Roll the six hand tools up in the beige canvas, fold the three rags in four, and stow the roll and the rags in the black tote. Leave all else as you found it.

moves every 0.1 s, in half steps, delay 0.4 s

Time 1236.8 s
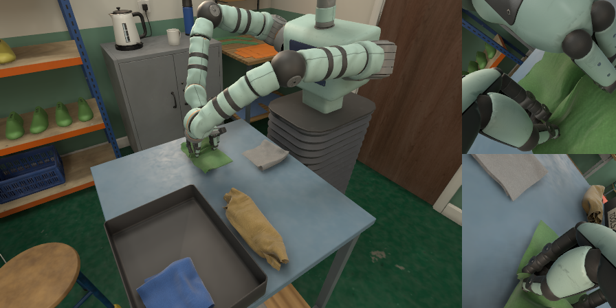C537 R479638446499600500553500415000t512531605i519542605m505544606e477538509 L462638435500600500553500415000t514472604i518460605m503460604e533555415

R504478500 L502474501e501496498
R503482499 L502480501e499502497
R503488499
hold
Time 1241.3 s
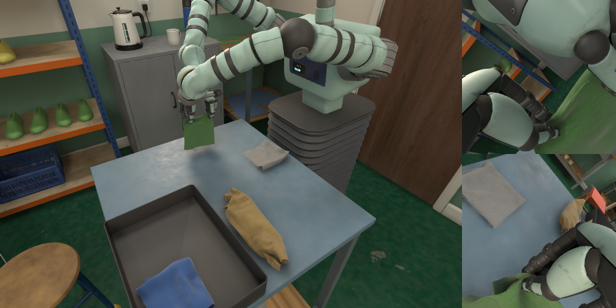C537 R477609453497600504553505415000t511531605i519542605m505543605e481518523 L459609444498600504553505415000t514472604i518460605m503460604e537537416

R508504503527500517500e532490449 L507502500527500517500
R508504503527500517500e532496449 L506502499526500519500
R509506496522500514500e530500452 L509506494521500515500
R512508491517500511500e523508455 L512508489517500511500
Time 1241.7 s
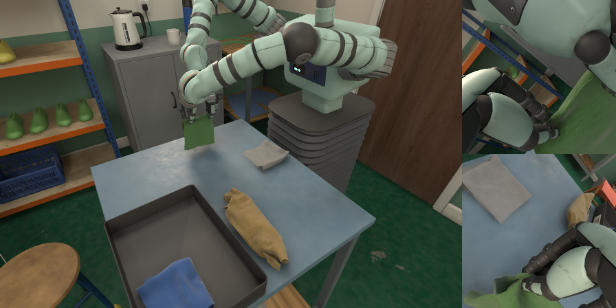C537 R477609453492599513553515416000t511531605i519542605m505543605e485515518 L459610445492599513552515416000t514472604i518460605m503460604e538539410

R517510485510500506500e512514465 L515508483512500507500
R520514479505500503500e501524472 L517512477507500504500
R519514477503500502500e498524477 L518512476503500502500
R520514475503500502500e498526477 L518514476503500502500
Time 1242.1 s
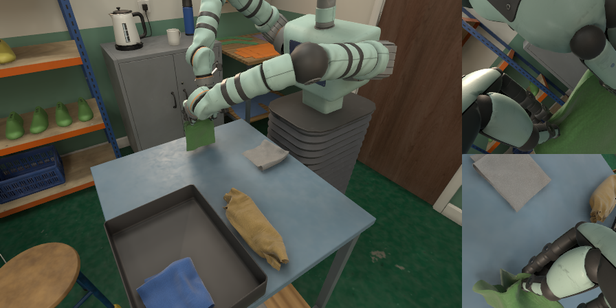C537 R478611454480593531550537421000t511531605i519542605m505543605e492513508 L460611445481593531549536421000t514472604i518459605m503460604e542548400

R520512475e497526479 L519510474
R522510476502500501500e497524482 L520510472502500501500
R520508475e501522479 L519506474
R520510475e506522475 L519506477501500503500
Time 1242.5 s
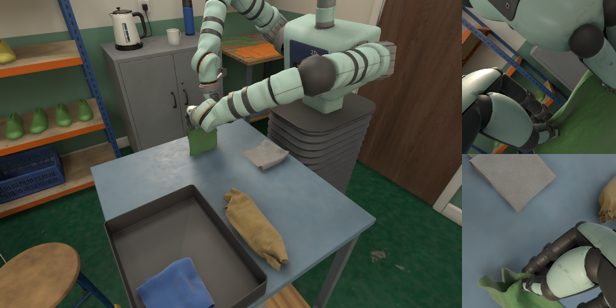C537 R481614449477590536548543424000t511531605i519541605m505543605e494516502 L463614441478590536548543423000t514472604i518459605m503460604e546553394

R520508479500500500500e508520476 L515506479
R516504486e504514486 L512504484
R509500494e501510491 L508500491500500500500
R504498500500502500500e499508494 L503496499
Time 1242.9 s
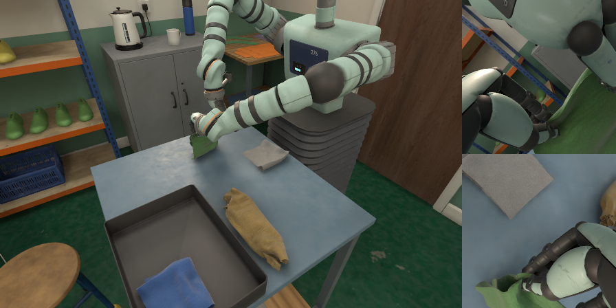C537 R485616443476589538548545425000t511531605i519541605m505543605e494520498 L467617435477590538547544424000t514472604i518459605m503460604e550555390

R503498502
R503498502500500500500
hold
hold
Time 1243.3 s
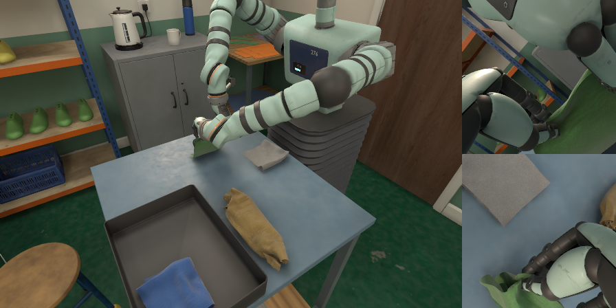C537 R488618440476589538548545425000t511531605i519541605m505543605e496522495 L469618431476589538547545424000t514472604i518459605m503460604e553556388

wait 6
Re482516506
Re461528521
Re447542528
Re447546533 L499496502
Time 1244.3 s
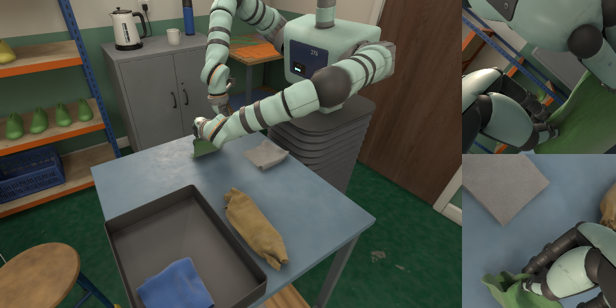C537 R488618440476589539547545425000t511531605i519541605m505543605e496522495 L469618431476589538547545424000t514472604i518459605m503460604e553556388

Re450552528
Re454560528
R503498502e457566527
Re462570526
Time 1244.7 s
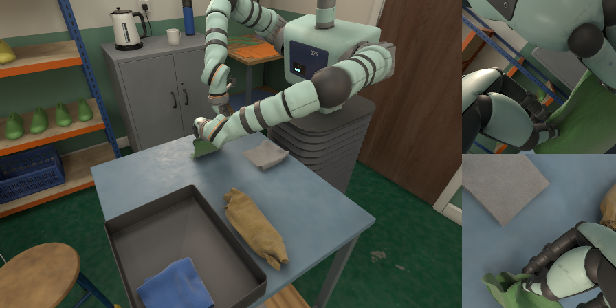C537 R488618440476589539547546425000t511531605i519541605m505543605e487528501 L469618431476589538547545424000t514472604i518459605m503460604e553556388

R504502500e473566516 L503500499
R506506494502500501500e491544499 L505504492502500501500
R513510487503500502500 L510508485503500502500
R519514481503500502500 L515514479503500502500
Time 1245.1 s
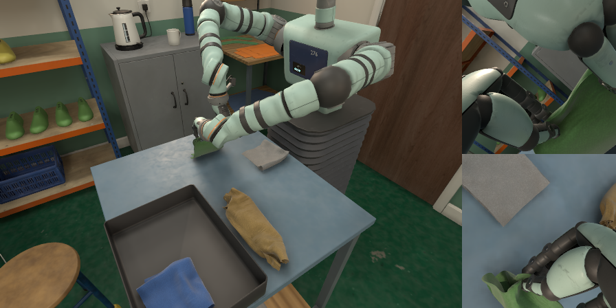C537 R488618440476589539547546425000t511531605i519541605m505543605e480537505 L469618431476589538547545424000t514472604i518459605m503460604e553556388

R519518477503500502500 L518516476505500503500
R519520477503500502500 L518516476505500503500
R519518477503500502500 L516516475504500505500
R519516477505500503500 L517516473504500505500
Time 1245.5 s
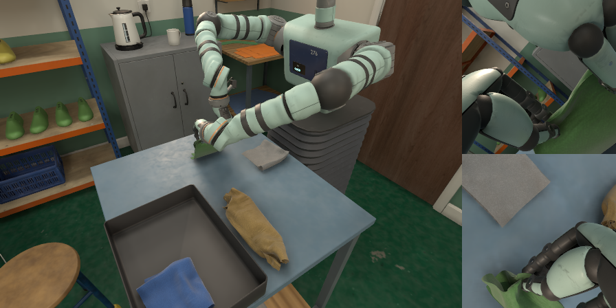C537 R489620438475588540547547425000t511531605i519541605m505543605e477546505 L470620430476589540547546425000t514472604i518459605m503460604e554557387

R519516477505500503500 L519514474505500503500
R520516475504500505500 L518514476505500503500
R521518478502500504500 L516516475503500502500
R518520478503500502500 L516518475503500502500
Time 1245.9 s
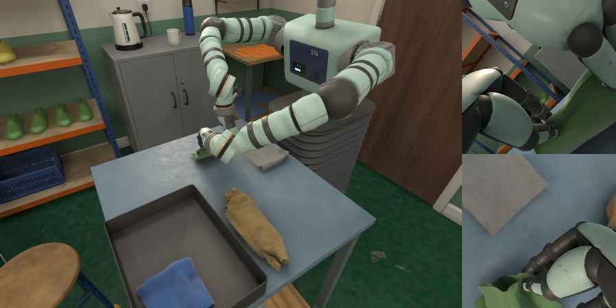C537 R492624432474587542546550427000t511531605i519541605m505543605e481550498 L474624424474587543546550426000t514472604i518459605m503460604e557562384

R517520480503500502500 L514518478503500502500
R518520483 L514518481
R517520485502500501500 L513516482501500503500
R514518485 L511516486
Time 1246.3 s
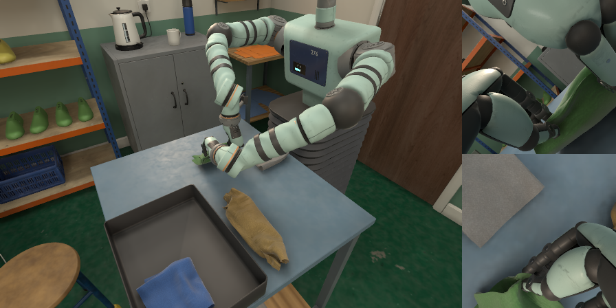C537 R496628427471584545545554429000t511531605i519541605m505543605e487553490 L478628418472584546545554428000t514472604i518459605m503460604e560567382

R513516487 L508514486
R513514491 L507512488
R509510494 L507508493
L505502496
